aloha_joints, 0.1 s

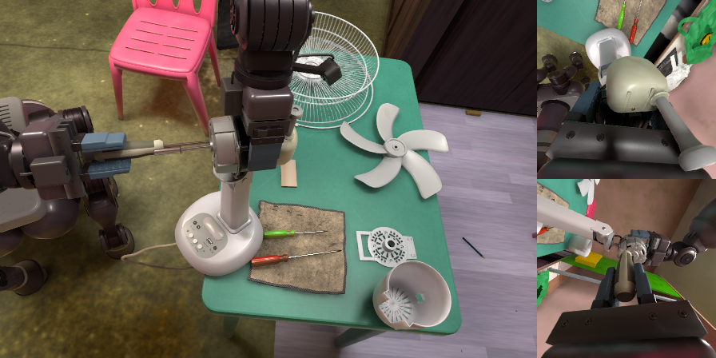R joints 95 7 -101 88 -48 -35 18, 467 338 1031, 21 98 -4, -52 15 84, 25. L joints 64 102 -71 104 104 -59 93, 532 515 1053, 19 -12 -97, 96 -20 22, 74. Torso joints 247. Camera 788 368 1447, -42 30 -86, 43 90 10
[1.115, 1.782, -1.243, 1.814, 1.822, -1.033, 1.625, 0.79, 1.655, 0.114, -1.770, 1.535, -0.841, -0.605, 0.306, 0.27, 0.247]

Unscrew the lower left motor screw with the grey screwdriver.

[1.117, 1.783, -1.239, 1.815, 1.855, -1.036, 1.627, 0.69, 1.813, 0.056, -1.918, 1.525, -0.811, -0.751, -0.044, 0.00, 0.247]
